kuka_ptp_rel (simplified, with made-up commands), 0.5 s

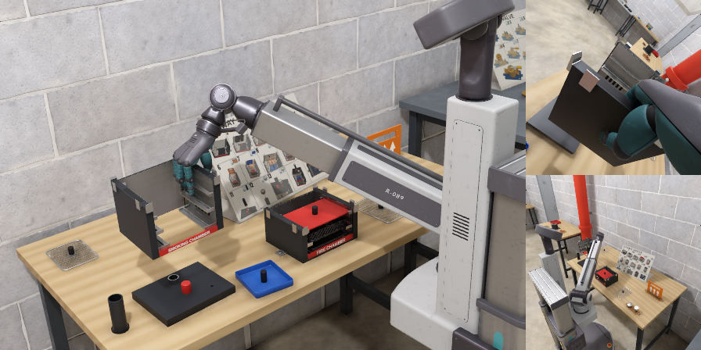R joints -35 116 196 34 -92 -51, 523 480 244, 0 5 -100, -8 100 5, 17, tips 17 28 122, 23 65 123, 4 54 120, -12 56 119, -28 62 108. Torso joints 448. Base. Camera -796 1251 959, 73 -54 -41, -62 -79 -6

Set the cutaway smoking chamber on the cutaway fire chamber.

PTP_REL {A1 -0.05, A2 -0.03, A3 0.4, A4 -0.02, A5 0.05, A6 0.02}
GRIP(1.2)
SET_base({forward -13.8, left -92.2, turn_left 0.00})
